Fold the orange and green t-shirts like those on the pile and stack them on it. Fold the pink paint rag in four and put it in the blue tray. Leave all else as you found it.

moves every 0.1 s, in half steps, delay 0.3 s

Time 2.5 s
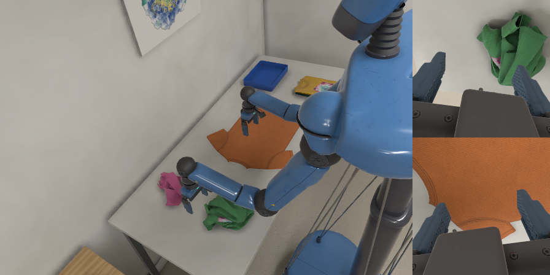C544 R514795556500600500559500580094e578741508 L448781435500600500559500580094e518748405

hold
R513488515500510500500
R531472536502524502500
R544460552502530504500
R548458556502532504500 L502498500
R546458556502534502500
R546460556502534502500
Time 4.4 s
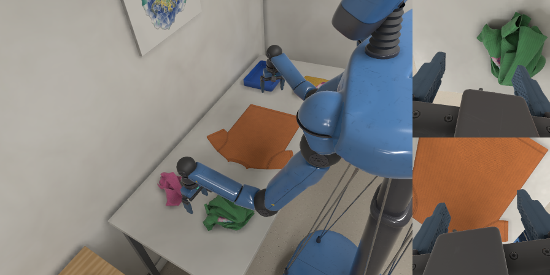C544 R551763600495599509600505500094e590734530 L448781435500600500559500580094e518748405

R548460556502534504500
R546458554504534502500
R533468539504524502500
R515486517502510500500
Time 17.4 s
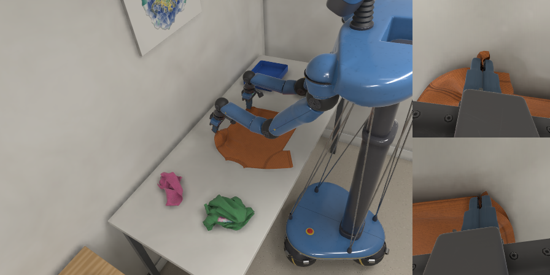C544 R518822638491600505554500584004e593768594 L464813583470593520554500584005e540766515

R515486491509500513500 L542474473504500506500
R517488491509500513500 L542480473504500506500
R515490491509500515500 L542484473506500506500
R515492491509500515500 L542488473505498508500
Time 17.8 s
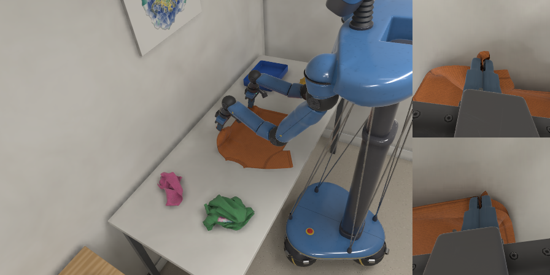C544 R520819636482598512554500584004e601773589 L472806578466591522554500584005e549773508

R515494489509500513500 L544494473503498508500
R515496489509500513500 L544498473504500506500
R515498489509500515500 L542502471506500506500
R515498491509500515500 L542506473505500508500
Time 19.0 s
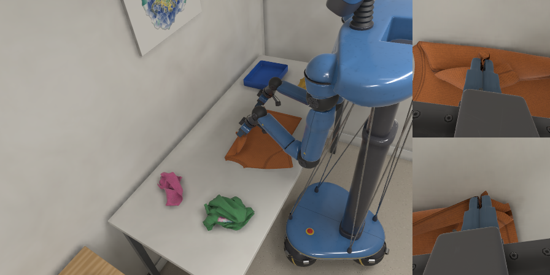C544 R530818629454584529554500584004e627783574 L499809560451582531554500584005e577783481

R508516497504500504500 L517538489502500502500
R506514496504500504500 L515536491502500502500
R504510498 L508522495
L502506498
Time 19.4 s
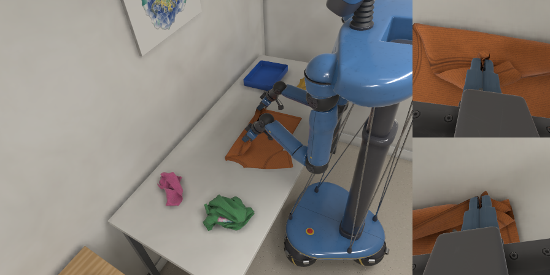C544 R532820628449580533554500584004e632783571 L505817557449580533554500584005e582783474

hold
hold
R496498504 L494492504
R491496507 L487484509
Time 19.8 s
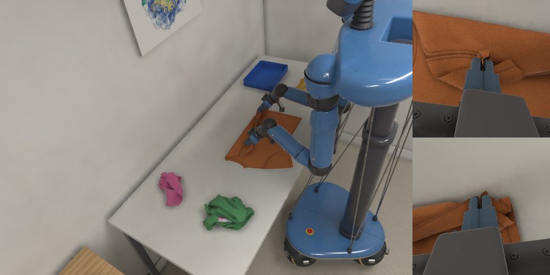C544 R533822628448579533554500584004e633783571 L506821556448579533554500584005e583783472

R491494507 L483482511
R491494507 L483482511
R491496507 L483482509
R491496507 L483482509
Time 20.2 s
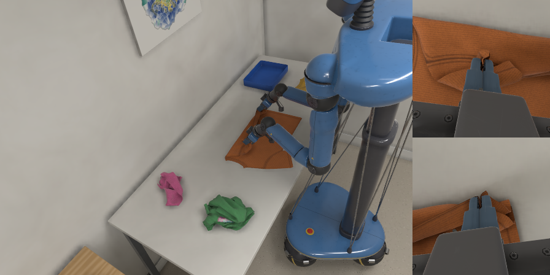C544 R531821629448579533554500584004e631783571 L504818558448579533554500584005e581783474

R496496506 L492488505
L498496502
hold
hold
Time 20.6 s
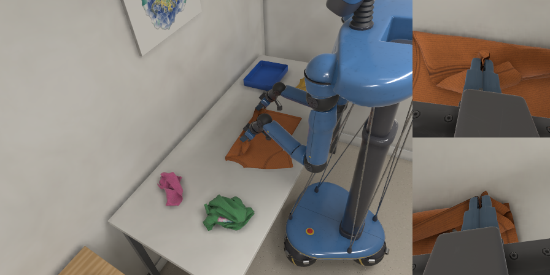C544 R530821631448579533554500584004e630783573 L501815559448579533554500584005e579783478

hold
R494496504496500494500 L483478511496500496500
R487492507493500489500 L466456521493502489500
R485490511491500487500 L460448525491502485500
R485492511491502485500 L460452527491500485500
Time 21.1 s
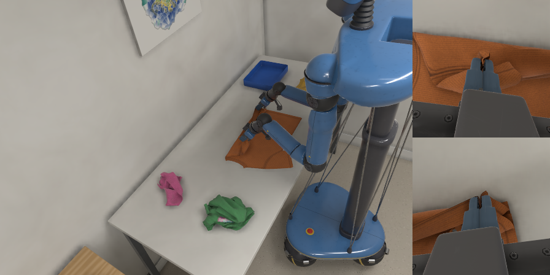C544 R529820631449580533554500584004e628783573 L499813560449580532554500584005e577783480

R485492509491502487500 L458458527491500487500
R485492509493500489500 L458464527493500489500
R485494511495500490500 L456470527495500492500
R483494511495500492500 L456476529495500492500
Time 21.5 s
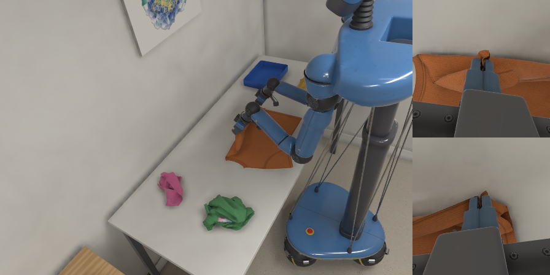C544 R526818633458587527555500584004e619781578 L490803566458587527554500584005e564781494

R485496507496500494500 L462482525496500494500
R492498505498500496500 L473488516498500498500
R500500500502500502500 L498500498502500502500
R511500493505500508500 L521512482505500508500
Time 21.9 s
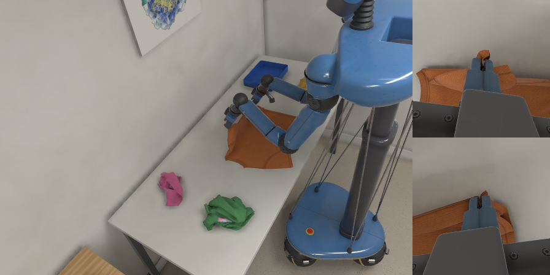C544 R522817635464590524555500584004e612779582 L481797572464590524554500584005e553775505

R517500487507500511500 L536518471507500513500
R517500485509500513500 L543520467507500513500
R515504487509500513500 L540528469507500513500
R513506489507500513500 L534536473507500511500
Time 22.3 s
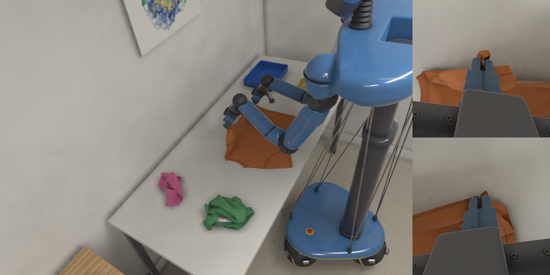C544 R524818634460588526555500584004e616780580 L483799570459588526554500584005e558778500

R513506489507498513500 L530540474507500511500
R513508489507498511500 L530542474507498511500
R513508491505500508500 L528542478505498508500
R513508491504500504500 L519538483504500506500
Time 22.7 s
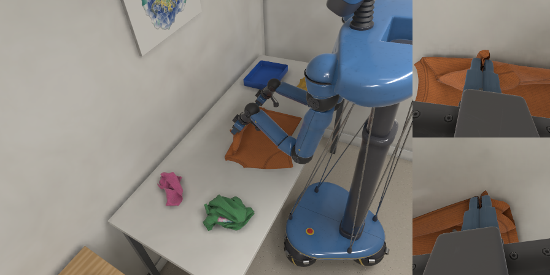C544 R527819631451582531554500584004e625782575 L491807563452582531554500584005e570782488

R509510493502500502500 L515540487
R506510494 L511538489
R504506498 L506522494
L502506498
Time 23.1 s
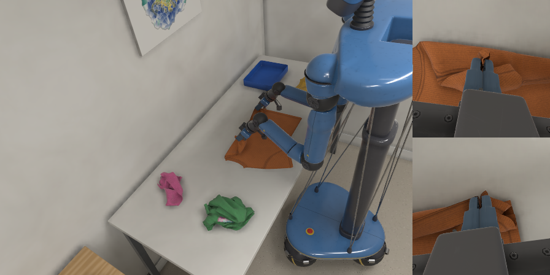C544 R529821629448579533554500584004e630783572 L496816559448579533554500584005e577783479

hold
R500500500
hold
R500500500500500500540 L500500500500500500540
R500500500500500500540 L500500500500500500540
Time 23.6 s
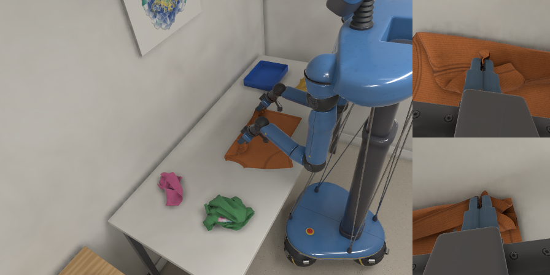C544 R530822629448579533554500584004e631783572 L497819558448579533554500584005e578783478

R500500500500500500540 L500498500500500500540
R500498500500500500539 L500498500500500500540
L500500500500500500538
hold
R500500500
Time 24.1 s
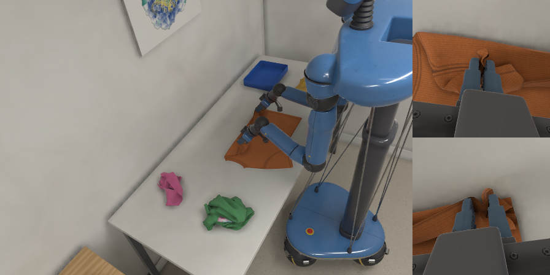C544 R530822629448579533554500584036e630783572 L497819558448579533554500584023e578783478

hold
hold
hold
hold
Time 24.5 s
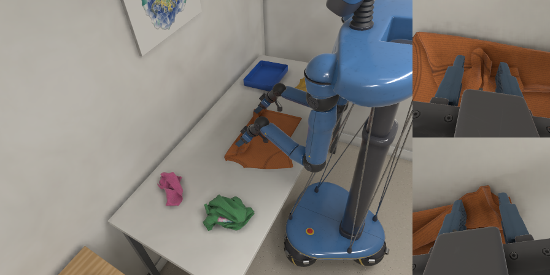C544 R530822629448579533554500584047e630783572 L497819558448579533554500584047e578783478

hold
R504494498 L504494496
R515482491 L513482491
R523472486 L523472486
R527468482498500498500 L530468480500500498500
R534468477497500492500 L538470475497500492500
R546472469489500483500 L553476466489500483500
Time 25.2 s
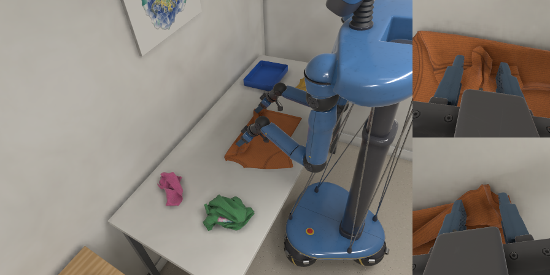C544 R532819628448579533554500584047e633783571 L499816557448579533554500584047e580783476

R557474464484500475500 L563480459484500475500
R561472463482502471500 L569482457480502470500
R561470461482502471500 L572480455480502470500
R559470460480500470500 L572480455482500471500
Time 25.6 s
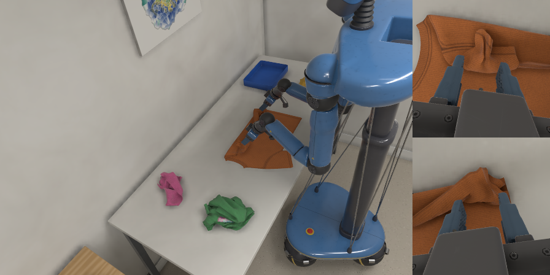C544 R541812622455585528554500584047e635783569 L509810550455585529554500584047e582783473

R551476466484500475500 L561482461484500477500
R527488482491500487500 L532490478491500487500
R506496494 L508498495
hold
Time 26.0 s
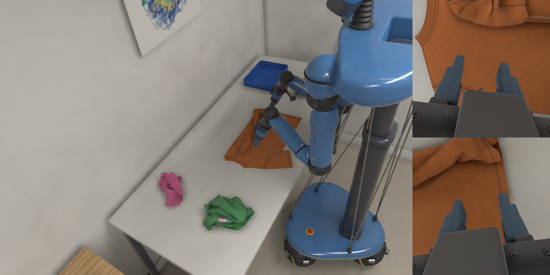C544 R554806613475595516554500584047e633783570 L524806541475595517554500584047e583783472

hold
hold
R493502508500486496509 L490502505496514498510
R485504515500472494500 L477504512494530498500
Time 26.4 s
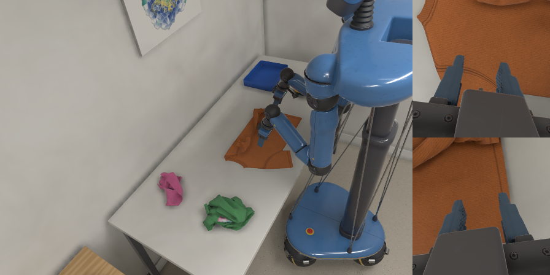C544 R556805612478596514554500584047e633783571 L527805539478596514554500584047e583783473

R480506521502466494500 L473506516494534500500
R480506521502466494500 L473506514494534500500
R481504519500466494500 L475504512494532498500
R483504519500466494500 L475502512494532498500
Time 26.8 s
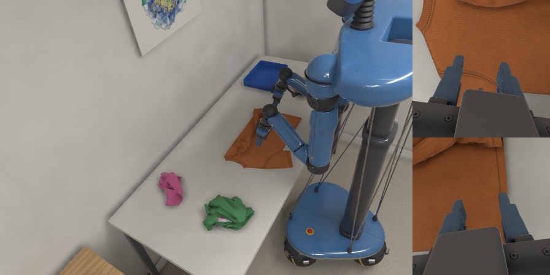C544 R554806614479597511542499591051e629783573 L524806541481597515566502575057e579783477

R483504519502466494500 L475504514494534500500
R483504519502468494500 L473506514494534500500
R483504519502468494500 L473504512494534500500
R483504519500466494500 L475504514494534500500
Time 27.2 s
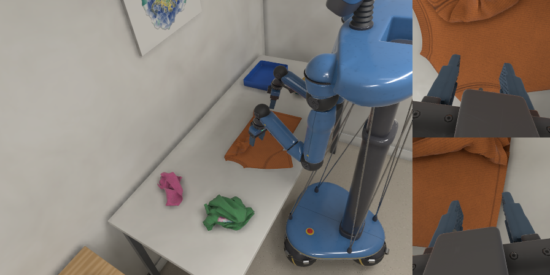C544 R550807618481598507517496599056e623782577 L518807544486598514583504556057e574783483

R483504519500466494500 L475504512494532500500
R483504519502468494500 L475504512494532500500
R483504519502468494500 L475504514494534498500
R483504519502466494500 L473504512494534498500
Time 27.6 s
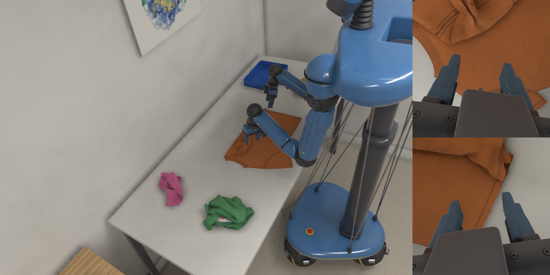C544 R546808623484599503491495599056e617780581 L512808547490599513595505532057e568782488

R483504519502466494500 L473504512494532500500
R483504519500468494500 L475504512494532500500
R483504519500468494500 L475504512494534500500
R483504519502466494500 L473504512494534500500
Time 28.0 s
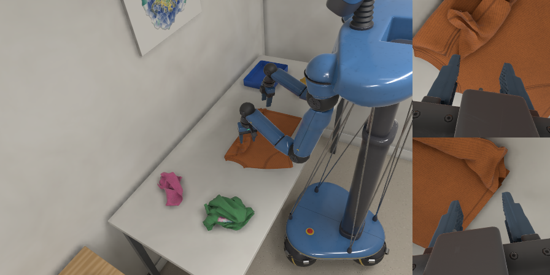C544 R542809627488599501465495594056e611778586 L506809550495599510600505506057e562780493

R483504519502466494500 L473504512494532500500
R482502521502468494500 L473504512494532500500
R482502521502468494500 L473504512494534500500
R485504519500466494500 L475504512494534498500
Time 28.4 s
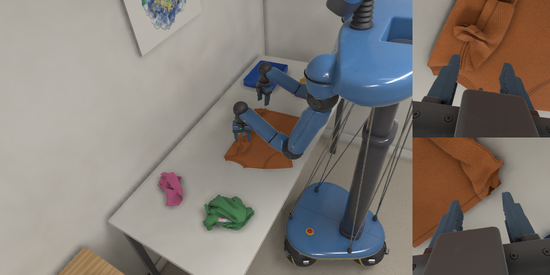C544 R538810631493600500442496581056e605775590 L500810553497600506598504480057e556778498

R485504519500466494500 L475504512494532498500
R485504519502470496500 L475502510496530500500
R489502511502482498500 L483500507498518500500
L496500502500506500500
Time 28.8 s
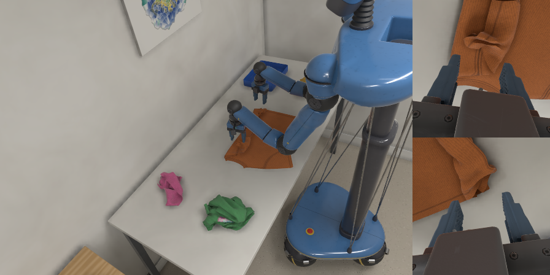C544 R534811636498600499423499564056e599771594 L494812555500600502590501455057e550775503

hold
R502498500500500500500
hold
R500500500
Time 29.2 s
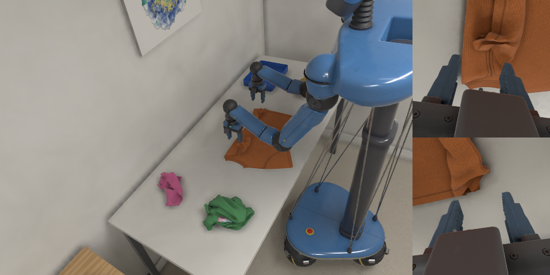C544 R532812638500600500416500554056e597770595 L491812557501600500584499445057e549774505

hold
L500500502
R500500498
hold
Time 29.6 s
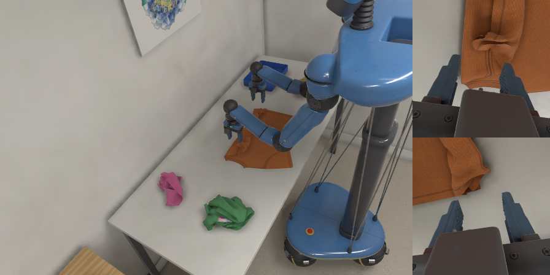C544 R532812638500600500416500554056e597770595 L492812557500600500584500446057e549774505

hold
hold
R488518497500500500478 L500512506500500500479
R477534492 L501526512
R471540490 L503530514
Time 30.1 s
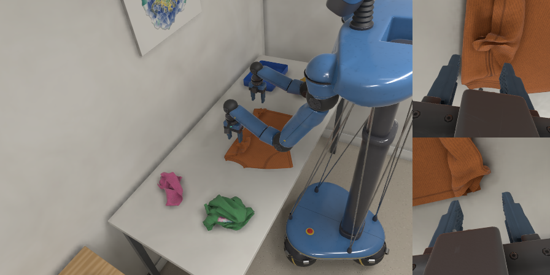C544 R532812638500600500416500554056e597770595 L492812557500600500584500446057e549774505

R471538492 L503530514
R479534492 L501528512
R488530495 L501524508
R494526498 L502522504
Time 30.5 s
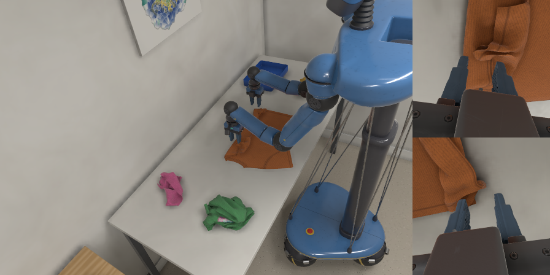C544 R526820636500600500416500554034e594768595 L492818560501600500584500446036e549774506

R498524498 L502522500
R500522498 L502520498
R500522498 L500518500
R500514498 L500512500
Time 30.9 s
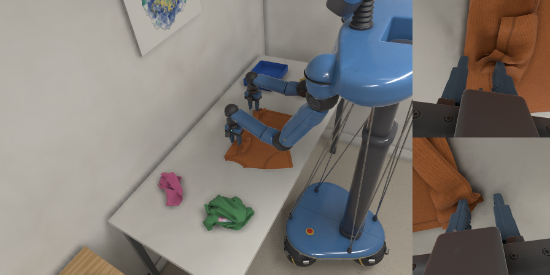C544 R524827635500600500416500554034e593768594 L492824561501600500584500446036e549774506

hold
hold
hold
hold
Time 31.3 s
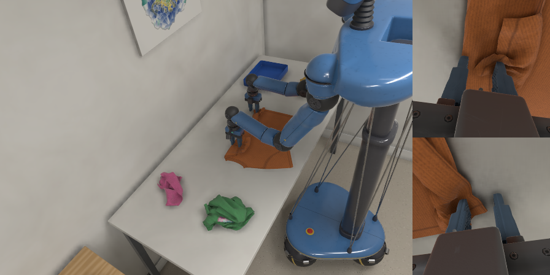C544 R524829635500600500416500554034e593768594 L492826561500600500584500446036e550774506

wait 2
R502506498500500500466 L500500500500500500465
L502500498
R504504498 L504500498
R504504496 L504500498
R504506496 L504500498
R504504498 L504500498
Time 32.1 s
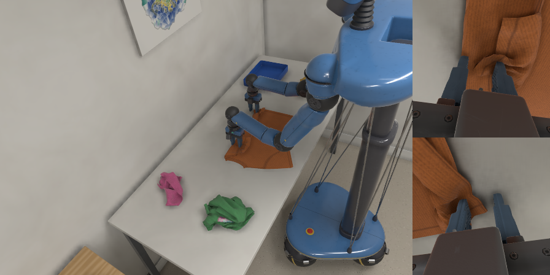C544 R525829635500600500416500554034e593768594 L493826561500600500584500446036e550774505

R504504498 L502500498
L502500498
hold
hold
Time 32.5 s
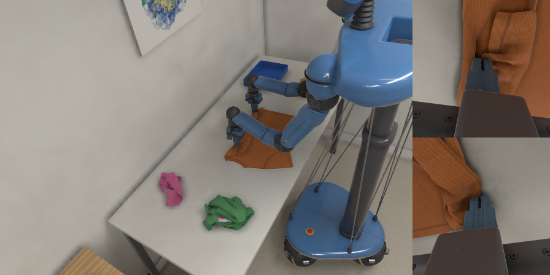C544 R525829634500600500416500554002e594769594 L494826560500600500584500446003e551775505

hold
hold
hold
hold
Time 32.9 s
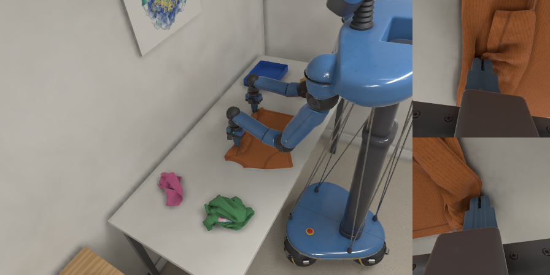C544 R525829634500600500416500554002e594769594 L494826560500600500584500446003e551775504

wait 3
R508490507 L494474504
R511474513 L485448509
R509464515 L483438511
R509464515 L483438511
R509466515 L481440511
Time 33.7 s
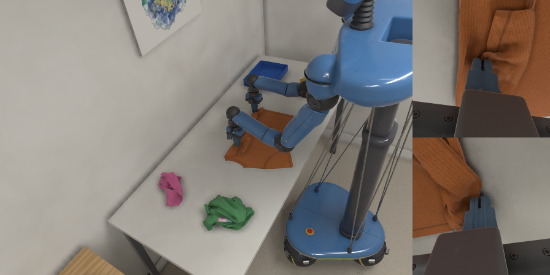C544 R526827635500600500416500554002e595769594 L493822560500600501584500446002e549774506

R507470515 L479440510
R505474514 L479442512
R505476514 L477448514
R505476514 L485468509
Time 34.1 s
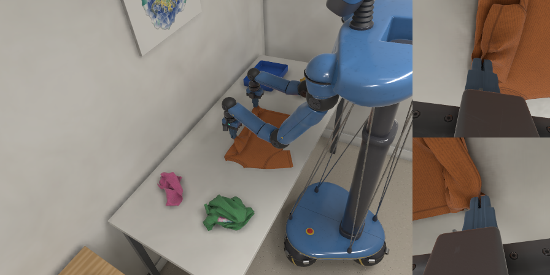C544 R528820638500600500416500554002e595768596 L489809563500600500584500446003e544770510

R505478512
R503486508 L500500500500500502500
hold
hold
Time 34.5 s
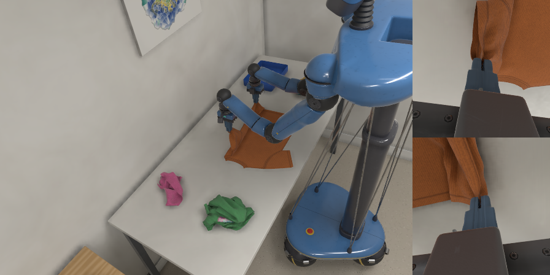C544 R529815642500600500416500554002e594768597 L485800565501600500584500446003e540767513

hold
hold
hold
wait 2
R489492507505500508500 L487478507507500511500
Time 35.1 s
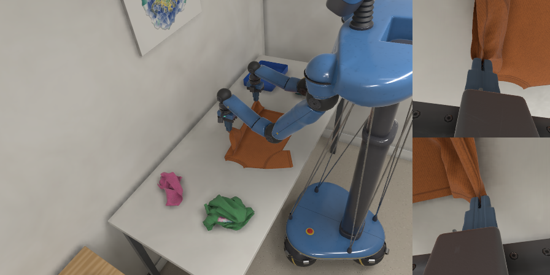C544 R529813642500600500416500554002e594767598 L485800565500600500584500446003e540767513

R479484516511500517500 L475460514514500521500
R485484515513500519500 L479458510516500525500
R498488506513500519500 L492468503516500525500
R521498488513502519500 L517486489514500521500
R540506475513502519500 L542502473511500517500
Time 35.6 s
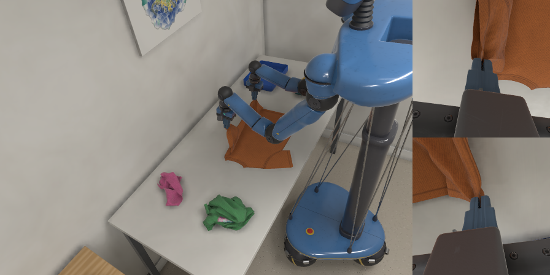C544 R526811645491599506417489554002e596769597 L481794567487599509583516446003e542768512

R542510473507500513500 L555512464505500510500
R534508477 L559518460502500504500
R527510482 L561522461
R525514484500500500500 L559526462
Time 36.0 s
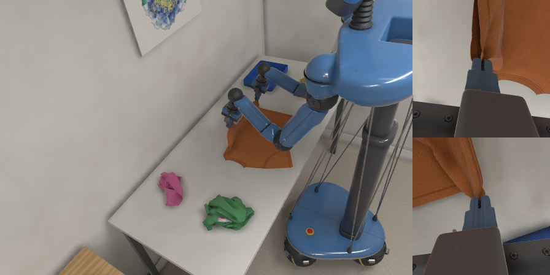C544 R533812641478597514419474553002e609777588 L488793562475595517580530448003e553776503

R523518486 L555536464
R523522486 L551546468
R523524486 L548550470
R519524487 L544552471
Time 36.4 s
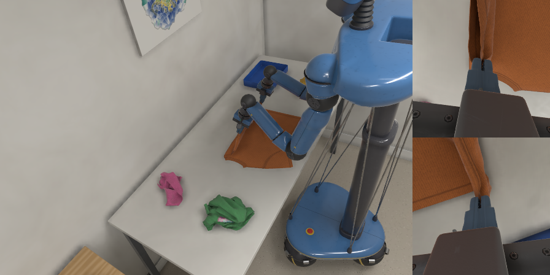C544 R538815637478596514419474553002e615779584 L501799554474595517580531448002e565781493

R515524491 L536556477
R513526493 L527558482
R508524495502500502500 L521556486
R506524494504500504500 L517552489
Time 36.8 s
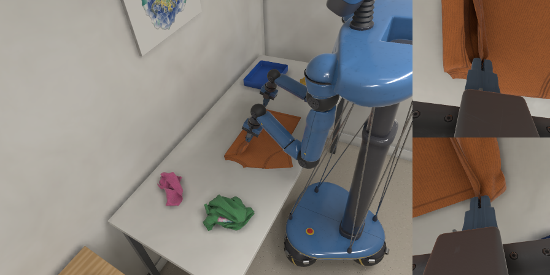C544 R543820634478597514419474553002e619781581 L511811548474595517580531448002e575783482

R502520498504500506500 L515546491
R500516500504500506500 L511538493
R500510500504500504500 L506524496
hold
